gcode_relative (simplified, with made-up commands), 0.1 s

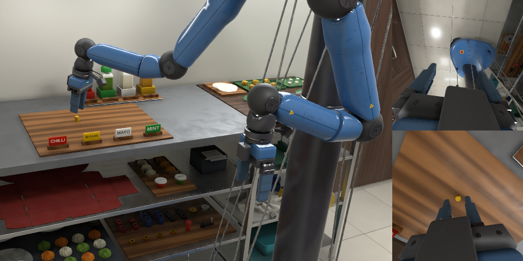R 518 -561 63, 13 -11 -99, -62 -78 0, 34. L 222 216 114, 0 0 -100, 0 -100 0, 94. Base. Camera 779 1113 673, -37 -85 -38, -92 38 7

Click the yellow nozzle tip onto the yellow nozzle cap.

T1 G91 G1 X0.1 Y0.2 Z-1.0
